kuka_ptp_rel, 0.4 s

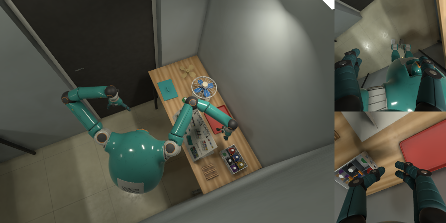R joints 126 37 106 105 75 78 58, 280 -609 161, 4 -4 -100, 99 15 3, 22, tips 0 -20 146, 12 18 146, -12 19 147. L joints 135 81 -63 127 -42 104 -5, 277 180 348, -1 0 -100, 0 -100 0, 126, tips 0 75 145, 12 -74 147, -12 -74 147. Torso joints 434. Base. Camera -266 -241 1681, 40 6 -92, 17 -99 1

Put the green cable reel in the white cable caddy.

R: PTP_REL {A1 2.09, A2 -13.67, A3 -0.72, A4 0.94, A5 -0.12, A6 2.92, A7 13.09}
R: GRIP(21.4)
